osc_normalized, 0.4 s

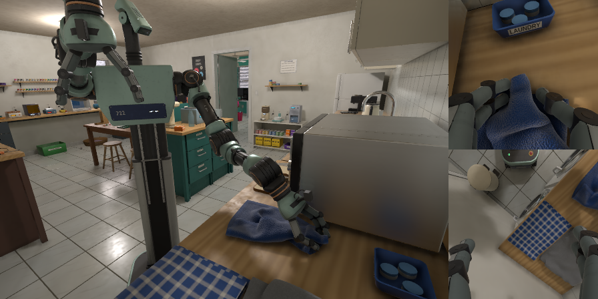R 622 13 1330, 0 0 -100, 0 100 0, 126, tips 0 -75 146, 12 74 147, -12 74 147. L 691 515 931, 51 49 -71, 53 -83 -19, 34, tips 0 25 145, 12 -25 146, -12 -27 148. Camera 1132 166 1347, -94 19 -29, 21 98 -3

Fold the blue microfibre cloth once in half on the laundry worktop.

[0.004, -0.004, -0.001, 0.000, 0.000, 0.000, -1.00, 0.000, 0.000, 0.000, 0.000, 0.000, 0.000, 0.000, 0.000, 0.000, 0.108, -0.086, 0.008, -0.105, -0.020, 0.183, 0.30, 0.000, 0.042, 0.000, 0.000, -0.030, 0.000, 0.000, -0.025, -0.001]
